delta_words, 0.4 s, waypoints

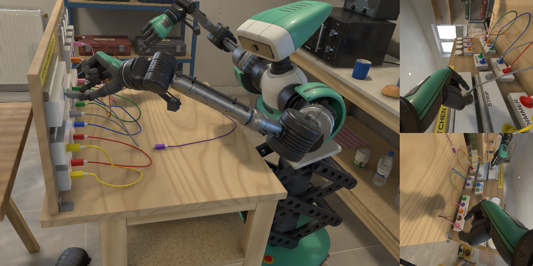R -170 386 1278, -70 71 7, -10 0 -99, 18, tips 15 24 124, 16 70 126, 6 43 74, -10 40 66, -21 39 60. L -231 335 728, -82 57 -5, 24 26 -94, 4, tips 15 -33 124, 16 -60 125, 6 -43 74, -10 -40 66, -21 -39 60. Base. Camera 569, 4 50 87, 100 -9 0

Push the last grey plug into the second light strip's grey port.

R right 0 tipaway 0 open 1t500500500i500500500m500500499r500500499l500500499 L right 0 tipaway 0 close 4t500501500i501506500m500499500r500500500l500500500 B500500500
